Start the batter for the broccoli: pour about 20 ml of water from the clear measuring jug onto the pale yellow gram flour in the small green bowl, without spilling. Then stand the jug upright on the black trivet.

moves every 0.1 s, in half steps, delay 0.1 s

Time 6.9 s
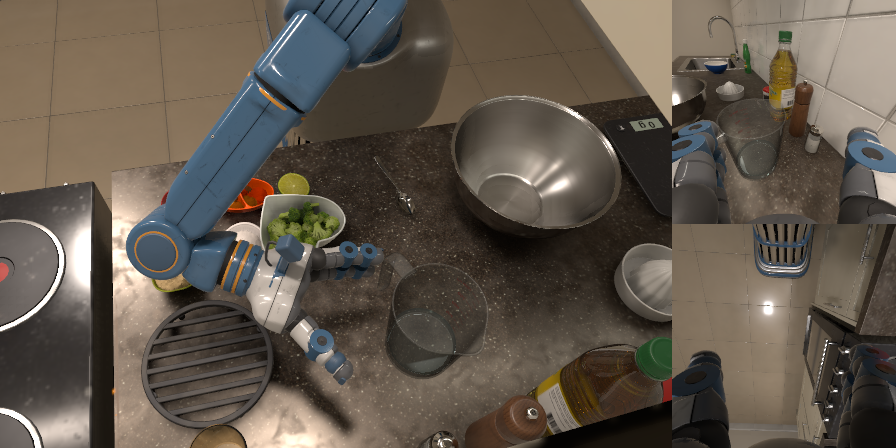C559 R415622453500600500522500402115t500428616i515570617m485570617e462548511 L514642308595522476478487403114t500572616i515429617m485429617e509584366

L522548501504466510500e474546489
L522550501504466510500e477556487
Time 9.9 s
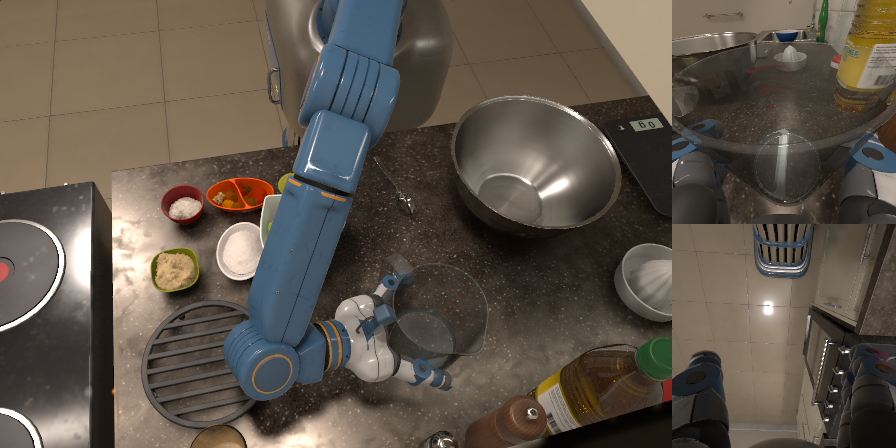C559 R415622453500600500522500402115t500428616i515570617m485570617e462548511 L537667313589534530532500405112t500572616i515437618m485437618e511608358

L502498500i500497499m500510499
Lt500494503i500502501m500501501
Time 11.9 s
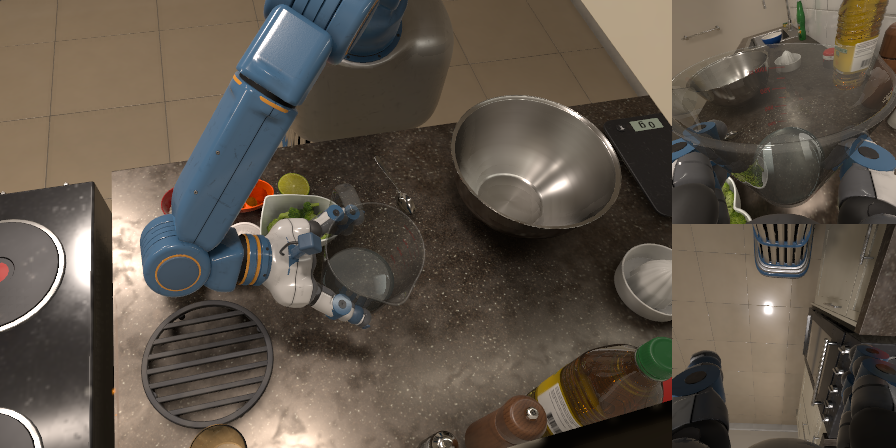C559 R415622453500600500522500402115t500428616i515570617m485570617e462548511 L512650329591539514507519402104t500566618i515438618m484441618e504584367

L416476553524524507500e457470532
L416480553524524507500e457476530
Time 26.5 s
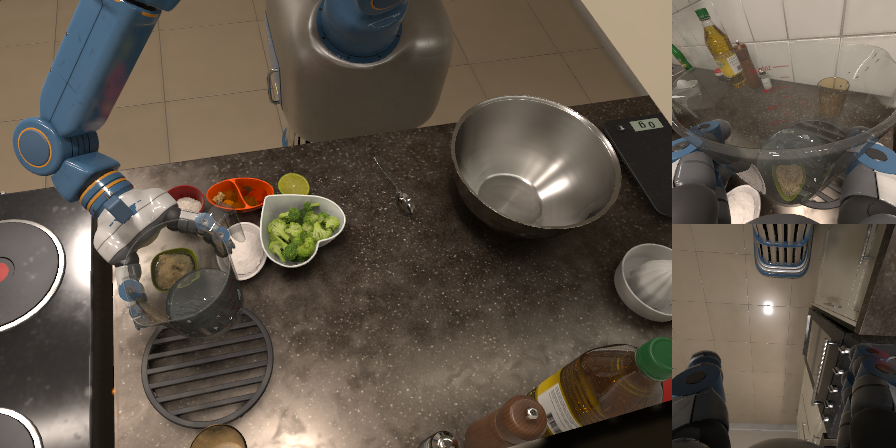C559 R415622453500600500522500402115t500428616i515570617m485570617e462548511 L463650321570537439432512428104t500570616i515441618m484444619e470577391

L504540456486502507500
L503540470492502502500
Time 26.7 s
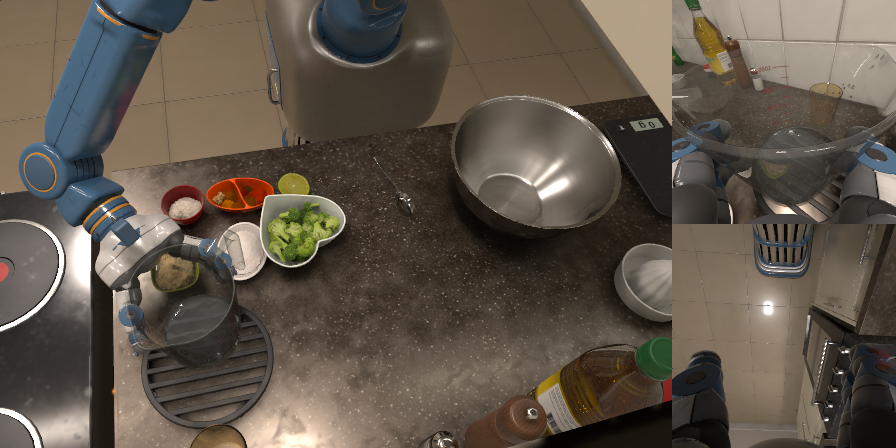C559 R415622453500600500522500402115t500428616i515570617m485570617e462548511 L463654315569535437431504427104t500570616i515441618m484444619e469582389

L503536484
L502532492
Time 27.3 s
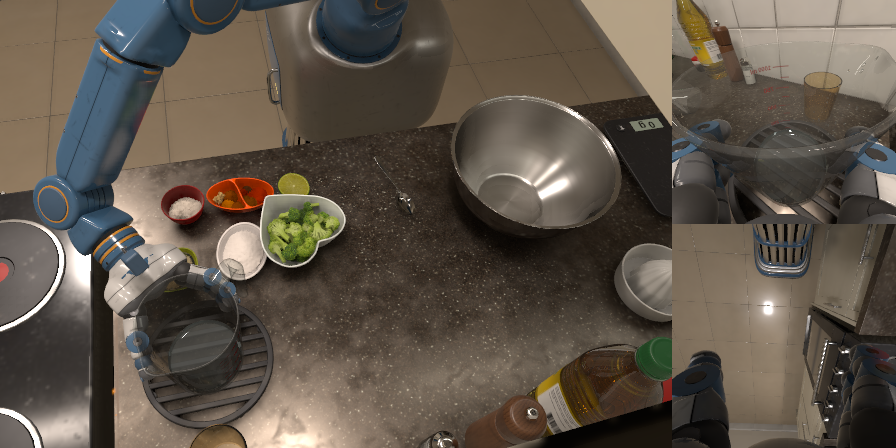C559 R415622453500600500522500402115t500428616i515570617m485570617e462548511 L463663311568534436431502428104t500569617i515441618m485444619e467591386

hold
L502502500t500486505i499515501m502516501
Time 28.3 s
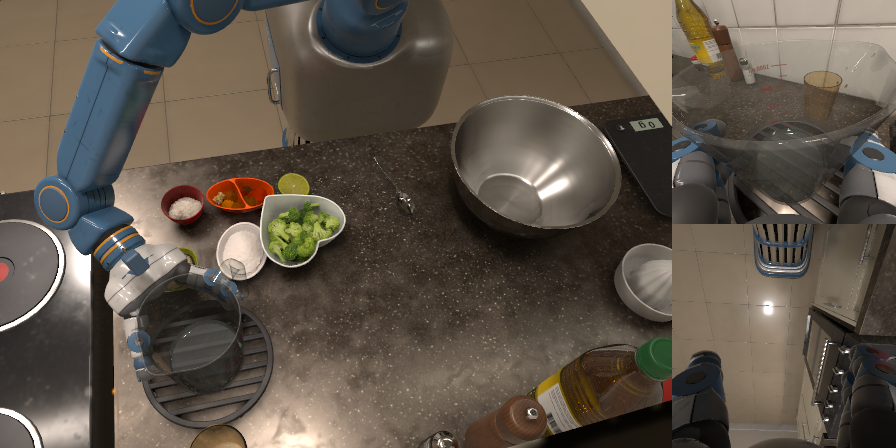C559 R415622453500600500522500402115t500428616i515570617m485570617e462548511 L463663311568534436431502428112t500572616i515436619m485439619e467592386

hold
L500500502i500501500
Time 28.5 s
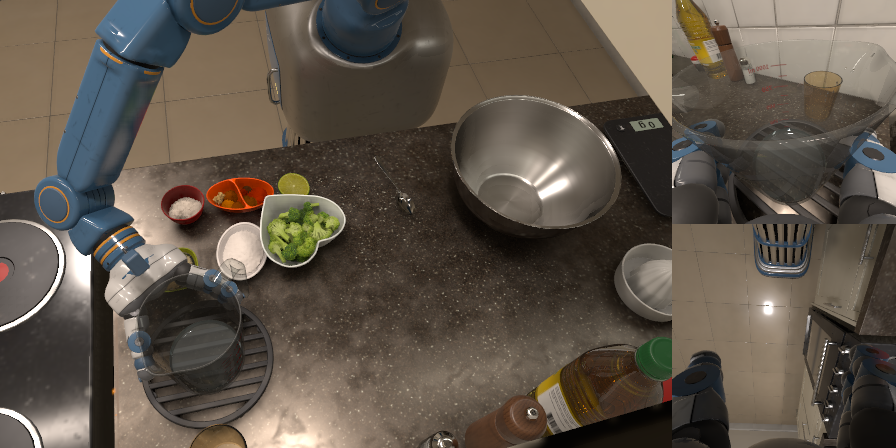C559 R415622453500600500522500402115t500428616i515570617m485570617e462548511 L463663311568534436431502428112t500571616i515435619m485439620e467592386

L494498506m500501500
L486496513
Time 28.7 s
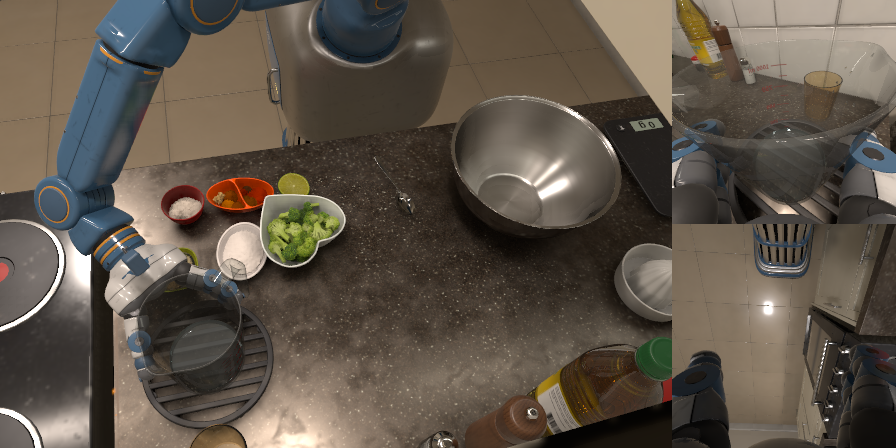C559 R415622453500600500522500402115t500428616i515570617m485570617e462548511 L463663311568534436431502428111t500571616i515436619m485439620e467592386

L475492523i500499500m500500499
L465486533t500501500i500495499m500493499
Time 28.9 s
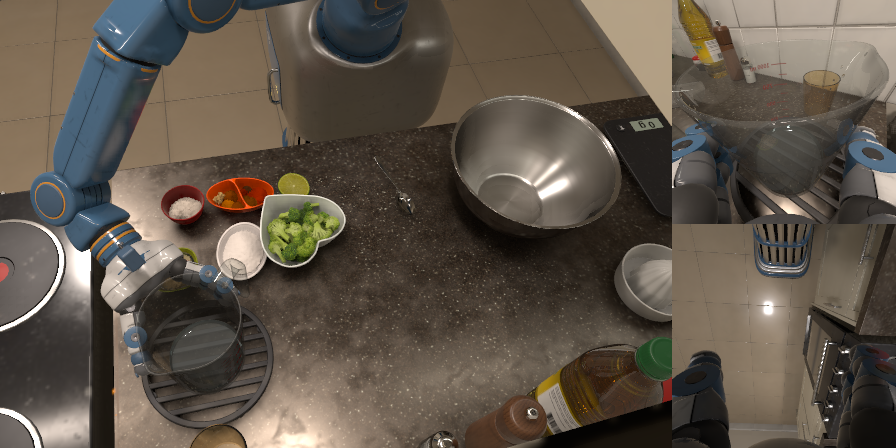C559 R415622453500600500522500402115t500428616i515570617m485570617e462548511 L461662313568534436431502428110t500570616i515436619m485439620e466591387

L458474540i500494499m500491499
L454462544m500492498
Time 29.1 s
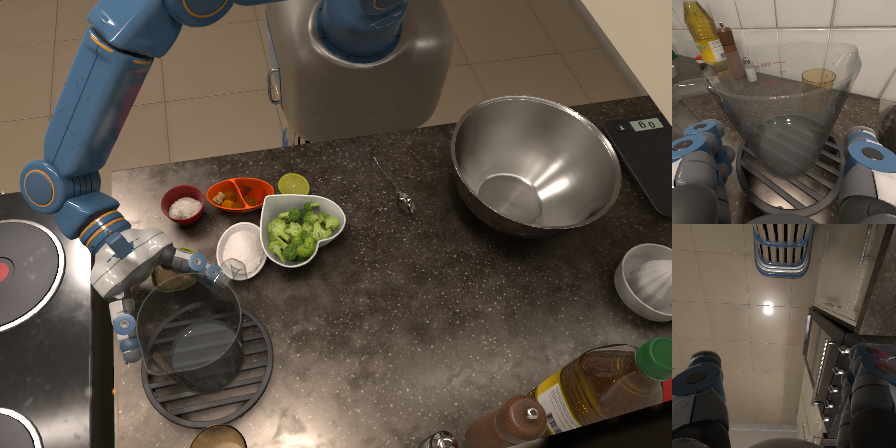C559 R415622453500600500522500402115t500428616i515570617m485570617e462548511 L457661317568534436431502428113t500571616i515433619m485436619e465591388

L458452540
L467450531i500499499m500499499
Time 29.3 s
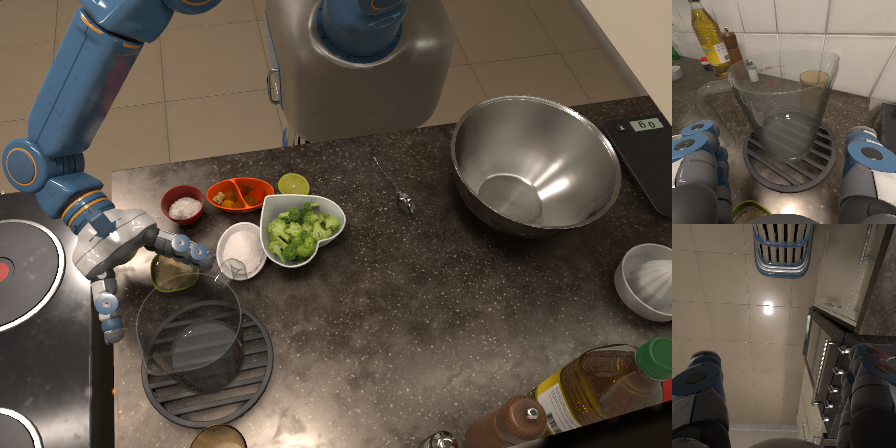C559 R415622453500600500522500402115t500428616i515570617m485570617e462548511 L453657321568534435431502428114t500571616i515430618m485430618e463589391

L479460521t500501500
L486472513
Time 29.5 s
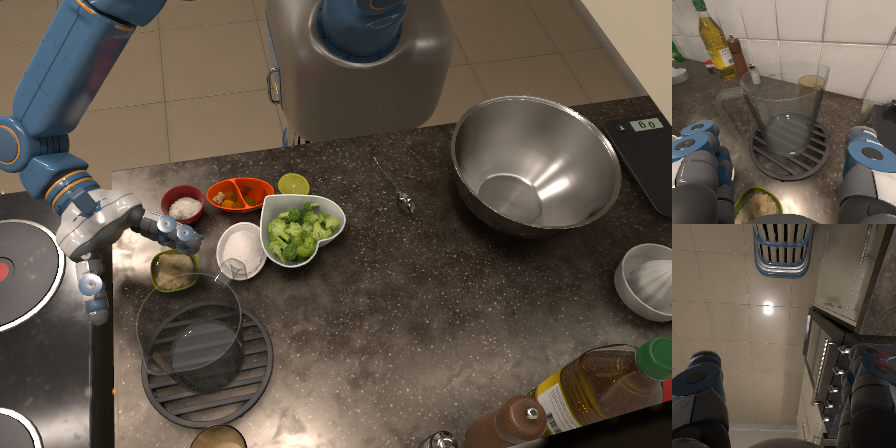C559 R415622453500600500522500402115t500428616i515570617m485570617e462548511 L449651325568534435431502428114t500571616i515430618m485432619e463586394

L494486504
hold
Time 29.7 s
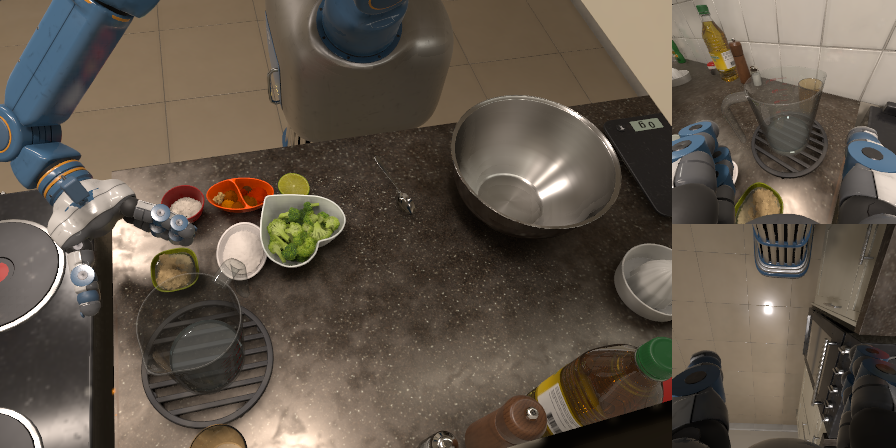C559 R415622453500600500522500402115t500428616i515570617m485570617e462548511 L447648326568534436431502428114t500572616i515430617m485433619e463584395

hold
hold
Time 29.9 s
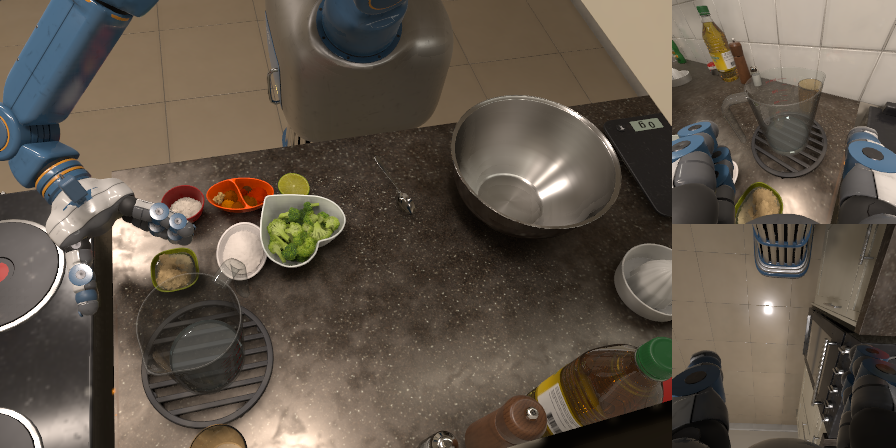C559 R415622453500600500522500402115t500428616i515570617m485570617e462548511 L447648326568534436431502428114t500572616i515430617m485433619e463584395

hold
hold
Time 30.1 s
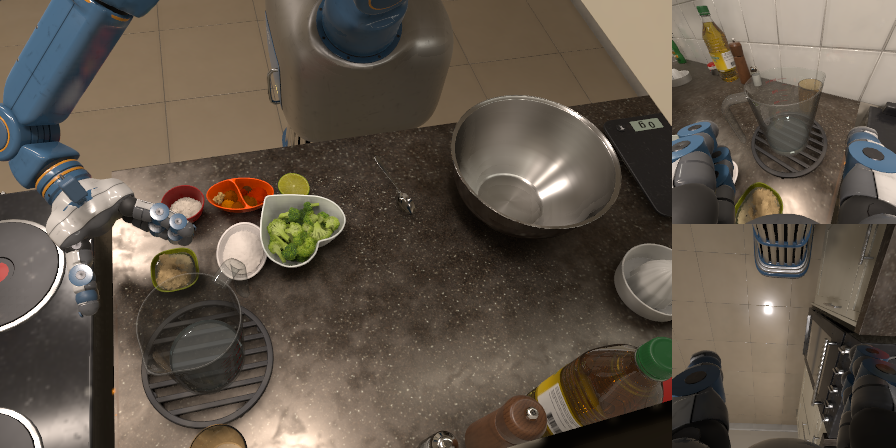C559 R415622453500600500522500402115t500428616i515570617m485570617e462548511 L447648326568534436431502428114t500572616i515430617m485433619e463584395

hold
hold
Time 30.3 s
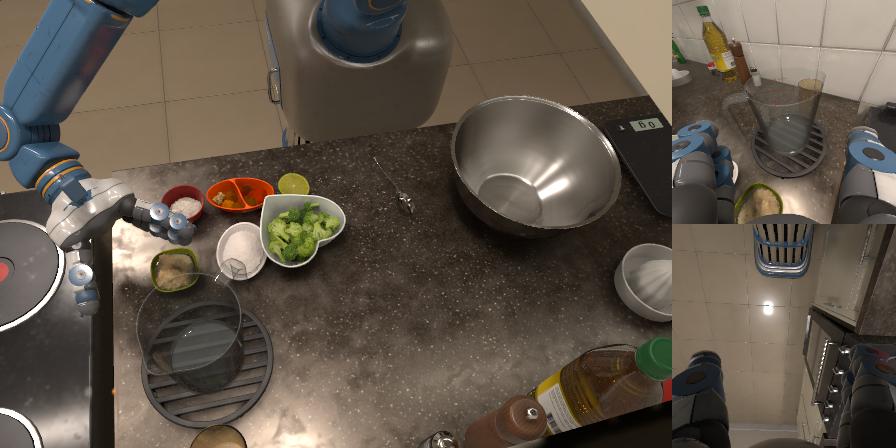C559 R415622453500600500522500402115t500428616i515570617m485570617e462548511 L447648326568534436431502428114t500572616i515430617m485433619e463584395

hold
hold
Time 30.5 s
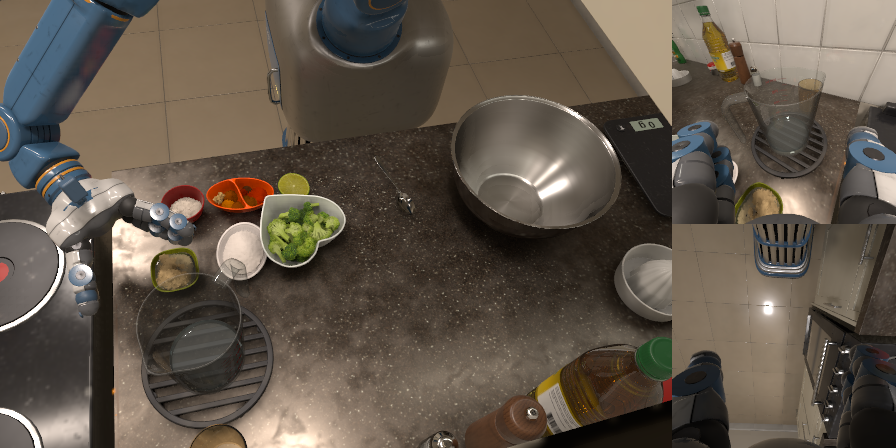C559 R415622453500600500522500402115t500428616i515570617m485570617e462548511 L448648326568534436431502428114t500572616i515430617m485433619e463584395

hold
hold
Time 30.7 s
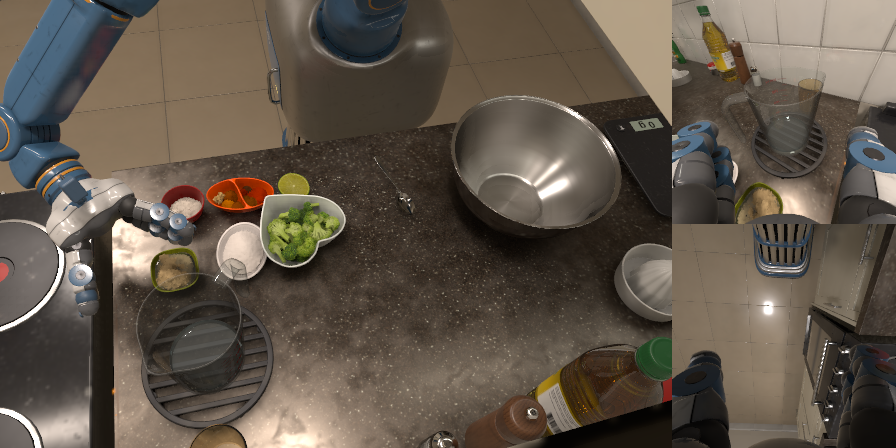C559 R415622453500600500522500402115t500428616i515570617m485570617e462548511 L447648326568534436431502428114t500572616i515430617m485433619e463584395

hold
hold
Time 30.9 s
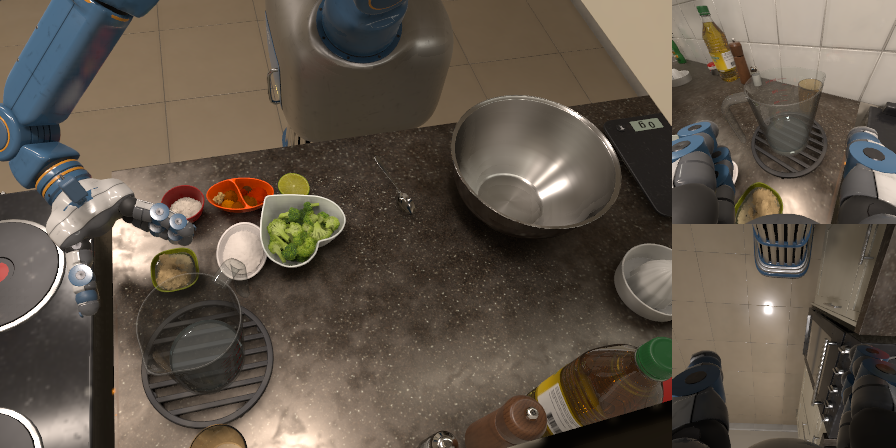C559 R415622453500600500522500402115t500428616i515570617m485570617e462548511 L447648326568534436431502428114t500572616i515430617m485432619e463584395

Lm500497498
Lm500497498
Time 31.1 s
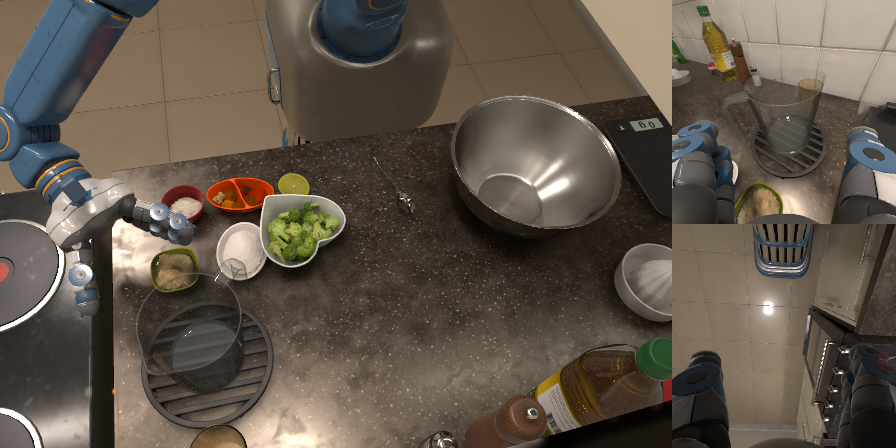C559 R415622453500600500522500402115t500428616i515570617m485570617e462548511 L447648326568534436431502428114t500572616i515430617m485432619e463584395

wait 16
Lm500497498
Lm500497498
done
